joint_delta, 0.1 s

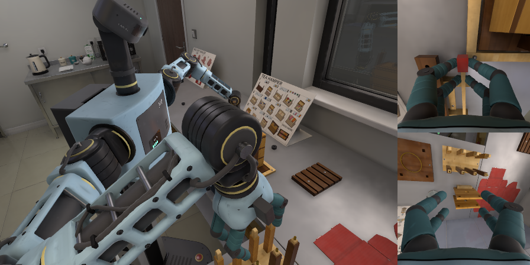R joints 104 78 -74 116 106 -101 -6, 412 -298 404, 19 15 -97, 64 73 24, 59, tips 18 -38 131, 19 38 131, -19 38 131, -19 -38 131. L joints 61 95 -100 94 -90 51 -141, 306 546 33, 0 0 -100, -76 -65 0, 12, tips 19 13 130, 19 -16 130, -19 -10 131, -19 9 130. Torso joints 782. Base. Camera 403 -534 753, -23 81 -54, 97 22 -9

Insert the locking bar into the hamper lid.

R500501500500501500500500t500500500i500500500m500500500r500500500 L539563546562496586501488t500489495i500518492m500520490r500483490 B500500500
